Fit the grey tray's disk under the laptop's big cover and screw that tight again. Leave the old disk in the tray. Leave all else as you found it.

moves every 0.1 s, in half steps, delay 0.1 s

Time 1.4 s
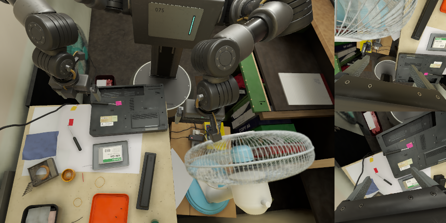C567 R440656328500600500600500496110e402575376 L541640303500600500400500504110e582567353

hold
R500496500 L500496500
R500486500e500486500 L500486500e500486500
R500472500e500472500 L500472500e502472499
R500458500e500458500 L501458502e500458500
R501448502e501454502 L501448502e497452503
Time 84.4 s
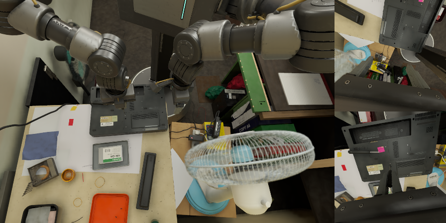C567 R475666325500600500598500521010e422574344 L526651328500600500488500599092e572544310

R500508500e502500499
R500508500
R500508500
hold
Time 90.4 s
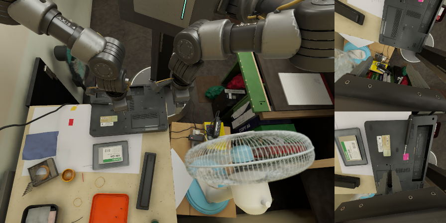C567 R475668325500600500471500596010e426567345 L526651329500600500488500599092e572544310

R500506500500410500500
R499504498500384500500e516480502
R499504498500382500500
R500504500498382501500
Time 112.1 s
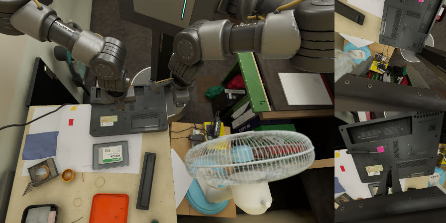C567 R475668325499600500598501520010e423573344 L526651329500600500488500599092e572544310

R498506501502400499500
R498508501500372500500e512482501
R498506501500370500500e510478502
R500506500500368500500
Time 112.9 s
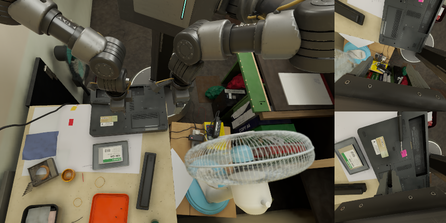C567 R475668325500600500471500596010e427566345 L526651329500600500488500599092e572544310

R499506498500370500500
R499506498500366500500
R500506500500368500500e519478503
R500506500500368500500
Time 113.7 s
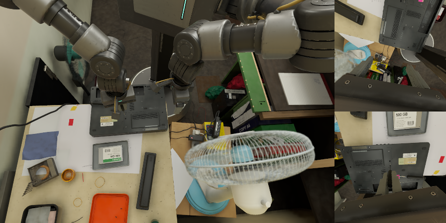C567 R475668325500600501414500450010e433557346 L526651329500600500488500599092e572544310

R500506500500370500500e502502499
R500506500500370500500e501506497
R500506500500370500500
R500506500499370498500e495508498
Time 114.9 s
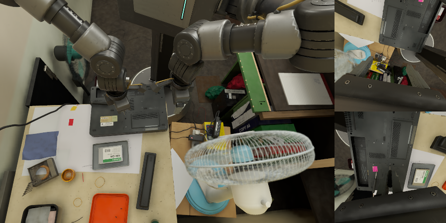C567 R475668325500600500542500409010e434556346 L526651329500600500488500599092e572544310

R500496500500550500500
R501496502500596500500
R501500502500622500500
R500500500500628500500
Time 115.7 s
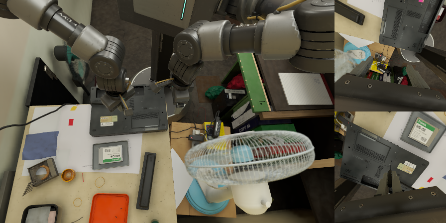C567 R475667325500600500415500447010e428563345 L526651328500600500488500599092e572544310

R500500500500628500500
R500500500500628500500e492518497
R498500501500628500500
R500500500500630500500
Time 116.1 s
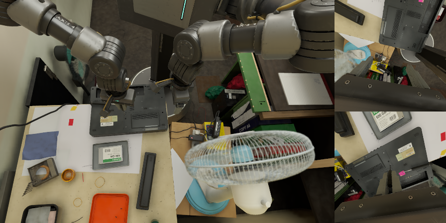C567 R475667325500600500402500522010e425567345 L526651328500600500488500599092e572544310

R500500500500628500500
R500500500500628500500e497520497
R498500501500628500500
R501500502500630500500
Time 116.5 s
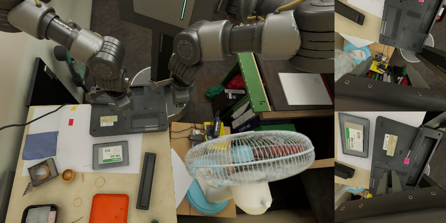C567 R475667325500600500466500594010e423572344 L526651328500600500488500599092e572544310

R500500500500630500500e502502499
R500500500500630500500e506494499
R500500500500630500500
R501500502500628500500e502502499
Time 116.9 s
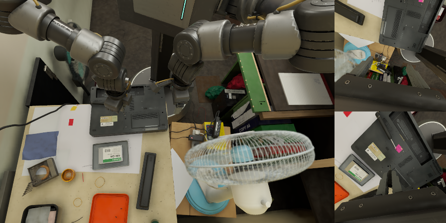C567 R475667325500600500543500590010e423573344 L526651328500600500488500599092e572544310

R501500502500630500500e500496500
R500500500500620500500
R501504502502580499500
R498508501
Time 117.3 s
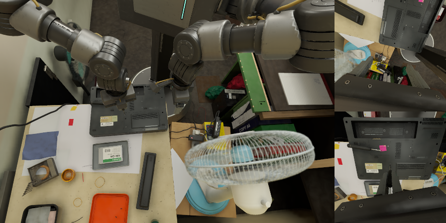C567 R475668325500600500597500523010e422575344 L526651328500600500488500599092e572544310

R498506501500506500500
hold
hold
hold
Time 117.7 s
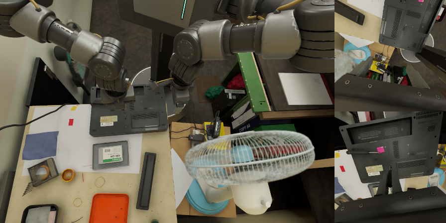C567 R475668325500600500598500520010e422575344 L526651329500600500488500599092e572544310

R499504498500450500500e509486500
R499504498500400500500
R499504498500370500500
R499504498500370500500e512480501
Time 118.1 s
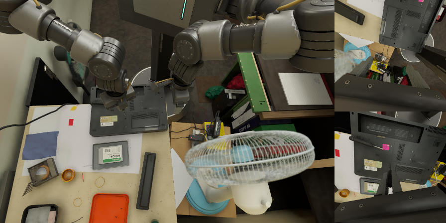C567 R475668325500600500580500559010e423573344 L526651329500600500488500599092e572544310

R499504498500370500500
R500504500500370500500
R498504501498370501500e512478501
R498504501498372501500
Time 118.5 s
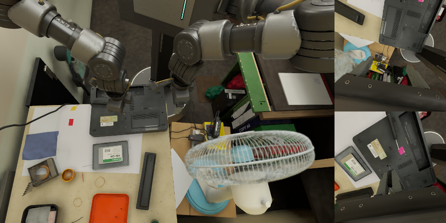C567 R475668325500600500492500600010e425568345 L526651329500600500488500599092e572544310

R500504500500372500500
R500504500500372500500e519476503
R500504500500370500500
R500504500500370500500
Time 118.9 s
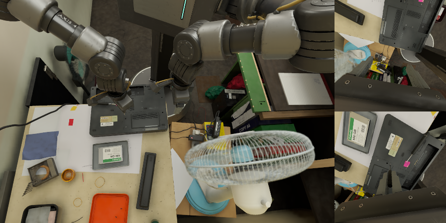C567 R475668325500600500424500565010e427564345 L526651328500600500488500599092e572544310

R500504500500372500500
R500504500500372500500e519478503
R500504500500370500500
R500504500500370500500
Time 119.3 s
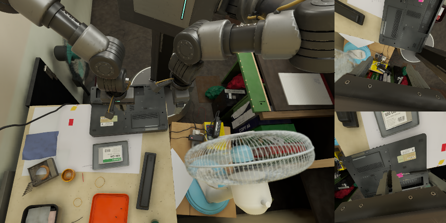C567 R475668325500600500402500481010e431560346 L526651328500600500488500599092e572544310

R500504500500370500500e507494501
R500504500500370500500
R500504500499370498500
R500504500499370498500e497502499
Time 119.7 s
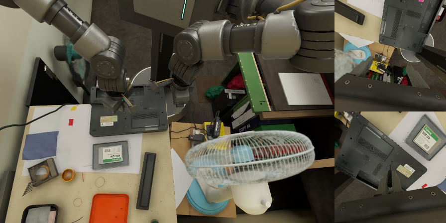C567 R475668325500600500454500411010e433557346 L526651329500600500488500599092e572544310

R500504500500372500500
R500504500500380500500e497510497
R500504500500420500500e490514498
R500504500500468500500
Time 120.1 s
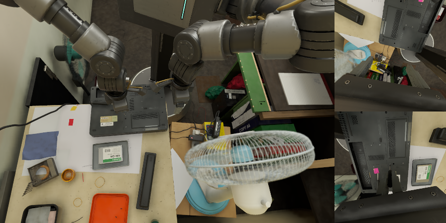C567 R475668325500600500540500408010e433557346 L526651329500600500488500599092e572544310

hold
hold
hold
R500500500
R500496500500510500500
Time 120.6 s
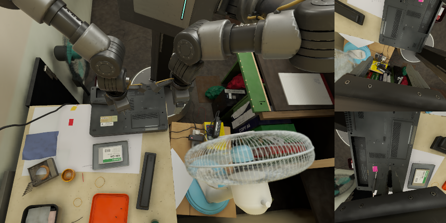C567 R475668325500600500543500410010e432558346 L526651329500600500488500599092e572544310

R500494500500552500500
R502496499500596500500
R500500500500622500500
R500500500500628500500e485520496
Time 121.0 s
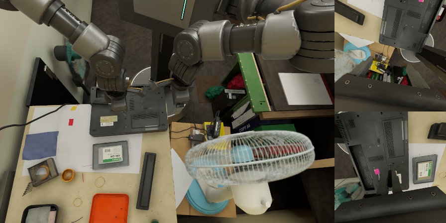C567 R475667325500600500500500400010e430560346 L526651328500600500488500599092e572544310

R500500500498628501500
R502500499498628501500
R500500500500630500500
R500500500500628500500e486520498
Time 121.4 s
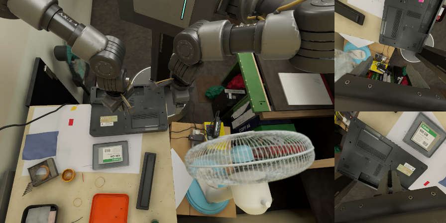C567 R475667325500600500422500437010e427565345 L526651328500600500488500599092e572544310

R498500501500630500500
R498500501500630500500
R500500500500628500500
R500500500500628500500e495518498
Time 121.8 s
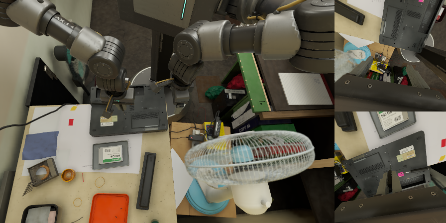C567 R475667325501600500403500523010e424570344 L526651328500600500488500599092e572544310

R500500500501628502500
R500500500501628502500
R501500502500628500500
R498500501498628501500e500500500
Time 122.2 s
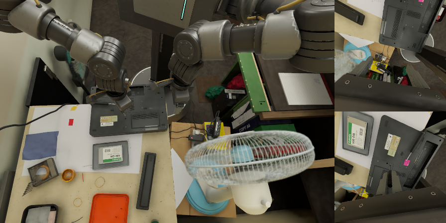C567 R475667325500600500457500590010e422574344 L526651328500600500488500599092e572544310

R499500503500628500500e504492500
R501500502500628500500
R503500501500628500500e500500500
R500500500500628500500e504494500
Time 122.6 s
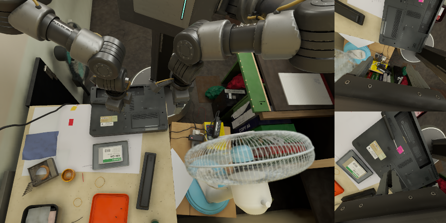C567 R475667325500600500533500594010e422573344 L526651328500600500488500599092e572544310

R500498500500630500500
R501500502500620500500
R500504500500578500500
R500508500500532500500
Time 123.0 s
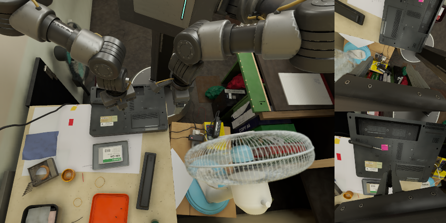C567 R475667325500600500596500527010e422576344 L526651328500600500488500599092e572544310

R500506500
hold
hold
hold
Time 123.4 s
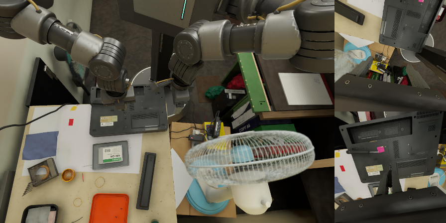C567 R475668325500600500598500521010e422576344 L526651329500600500488500599092e572544310

R500504500500450500500e503488501
R500504500500400500500
R498504501500372500500
R498504501500370500500e512478501
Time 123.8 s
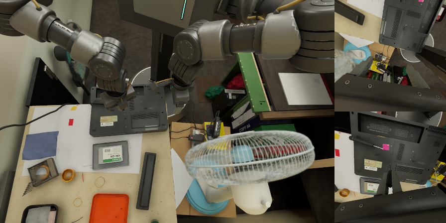C567 R475668325500600500574500568010e423573344 L526651329500600500488500599092e572544310

R498504501500368500500
R500504500500370500500
R500502500500370500500
R500502500501372502500e516476502
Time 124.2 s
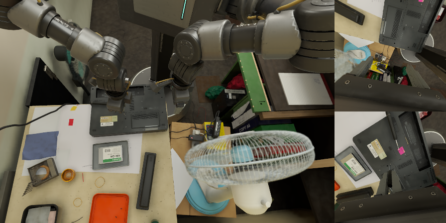C567 R475668325500600500503500600010e424570344 L526651329500600500488500599092e572544310

R499502498500370500500
R500502500500372500500
R500502500500372500500e514476502
R500502500500372500500
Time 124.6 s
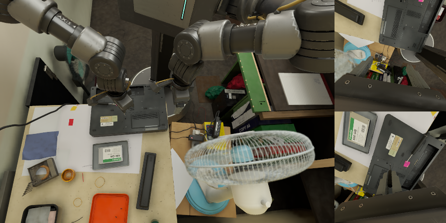C567 R475668325500600500417500556010e427564345 L526651329500600500488500599092e572544310

R500502500500370500500
R500502500500372500500e517478503
R500502500500370500500
R500502500500370500500
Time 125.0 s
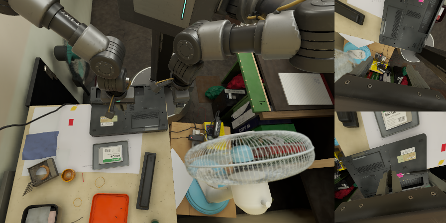C567 R475668325500600500402500481010e430561345 L526651328500600500488500599092e572544310

R500502500500372500500e520478504
R500502500500372500500e510488502
R500502500500370500500
R500502500502372499500
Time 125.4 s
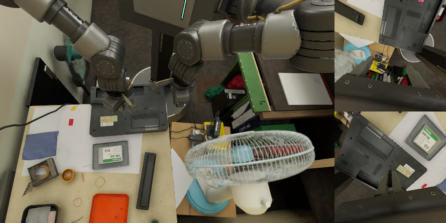C567 R475668325500600500454500411010e433557346 L526651329500600500488500599092e572544310

R500502500502370499500e497504499
R500502500500380500500
R500502500500422500500
R500502500500466500500
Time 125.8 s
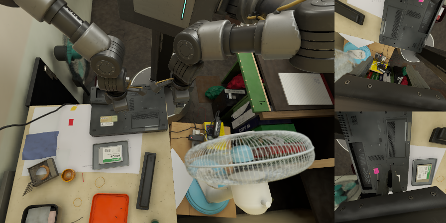C567 R475668325500600500540500408010e434556346 L526651328500600500488500599092e572544310

hold
hold
R500500500
R500496500
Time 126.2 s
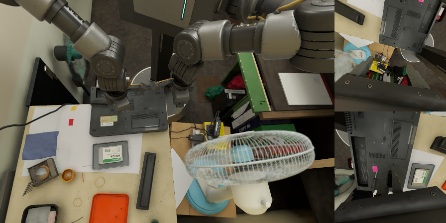C567 R475668325500600500543500410010e434556346 L526651328500600500488500599092e572544310

R500494500
R500492500
R500488500
R500484500
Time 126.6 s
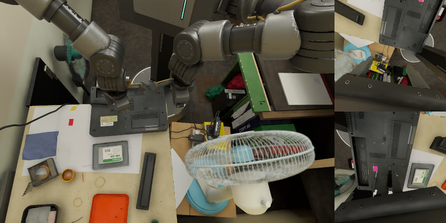C567 R475666325500600500543500410010e434555347 L526651328500600500488500599092e572544310

R500482500
R500484500
R500490500
hold
